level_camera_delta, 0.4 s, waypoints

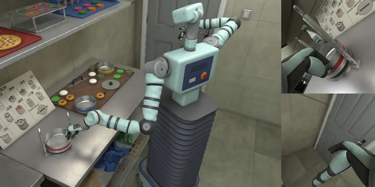R 350 715 1807, -34 94 2, 7 0 100, 81, tips 13 -10 103, 18 89 104, 3 90 105. L -359 971 925, -29 95 -6, 93 30 24, 0, tips 13 -34 104, 18 -41 105, 3 -43 105. Base. Camera 1884, 2 57 82, 100 -4 0

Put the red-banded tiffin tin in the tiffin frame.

R500500500500500500500 L500501501500500500501t508463475i497526483m501514491 B500500500
